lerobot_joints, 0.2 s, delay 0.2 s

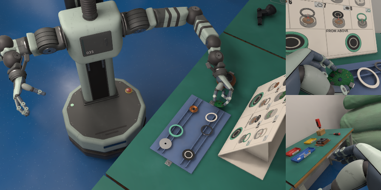R joints 158 94 73 141 73 12 24, 436 -302 1000, 63 63 -45, 72 -69 5, 81, tips 13 -10 103, 18 89 104, 3 90 105, -11 90 102. L joints 149 101 35 104 29 6 -33, 536 446 816, 57 -60 -56, -76 -65 -8, 21, tips 12 -16 105, 13 -63 105, 5 -37 58, -9 -35 51. Torso joints 524. Base. Camera 1316 -151 2089, -58 18 -80, 31 95 -1
{"right_j1.pos": 158.2, "right_j2.pos": 93.7, "right_j3.pos": 72.7, "right_j4.pos": 140.6, "right_j5.pos": 73.4, "right_j6.pos": 11.6, "right_j7.pos": 23.5, "right_grip.pos": 100, "right_thumb_x.pos": 12.5, "right_thumb_y.pos": -10.3, "right_thumb_z.pos": 103.3, "right_index_x.pos": 17.8, "right_index_y.pos": 89.0, "right_index_z.pos": 104.3, "right_middle_x.pos": 3.3, "right_middle_y.pos": 89.6, "right_middle_z.pos": 105.3, "right_ring_x.pos": -10.6, "right_ring_y.pos": 89.9, "right_ring_z.pos": 102.2, "left_j1.pos": 148.9, "left_j2.pos": 101.2, "left_j3.pos": 35.3, "left_j4.pos": 103.6, "left_j5.pos": 29.0, "left_j6.pos": 5.7, "left_j7.pos": -33.0, "left_grip.pos": 27, "left_thumb_x.pos": 12.4, "left_thumb_y.pos": -15.7, "left_thumb_z.pos": 104.7, "left_index_x.pos": 12.8, "left_index_y.pos": -62.9, "left_index_z.pos": 104.9, "left_middle_x.pos": 5.1, "left_middle_y.pos": -36.6, "left_middle_z.pos": 57.6, "left_ring_x.pos": -8.6, "left_ring_y.pos": -34.8, "left_ring_z.pos": 51.0, "t1.pos": 523.7, "forward.pos": 0.0, "left.pos": 0.0, "turn_left.pos": 0.0}

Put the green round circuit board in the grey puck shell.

{"right_j1.pos": 158.3, "right_j2.pos": 93.7, "right_j3.pos": 72.7, "right_j4.pos": 140.7, "right_j5.pos": 73.4, "right_j6.pos": 11.6, "right_j7.pos": 23.6, "right_grip.pos": 100, "right_thumb_x.pos": 12.5, "right_thumb_y.pos": -10.3, "right_thumb_z.pos": 103.3, "right_index_x.pos": 17.8, "right_index_y.pos": 89.0, "right_index_z.pos": 104.3, "right_middle_x.pos": 3.3, "right_middle_y.pos": 89.6, "right_middle_z.pos": 105.3, "right_ring_x.pos": -10.6, "right_ring_y.pos": 89.9, "right_ring_z.pos": 102.2, "left_j1.pos": 149.0, "left_j2.pos": 102.1, "left_j3.pos": 40.8, "left_j4.pos": 101.2, "left_j5.pos": 35.6, "left_j6.pos": 0.9, "left_j7.pos": -36.0, "left_grip.pos": 23, "left_thumb_x.pos": 12.4, "left_thumb_y.pos": -17.4, "left_thumb_z.pos": 104.5, "left_index_x.pos": 13.0, "left_index_y.pos": -61.3, "left_index_z.pos": 105.5, "left_middle_x.pos": 5.0, "left_middle_y.pos": -36.5, "left_middle_z.pos": 58.1, "left_ring_x.pos": -8.6, "left_ring_y.pos": -34.9, "left_ring_z.pos": 51.4, "t1.pos": 523.7, "forward.pos": 0.0, "left.pos": 0.1, "turn_left.pos": 0.0}
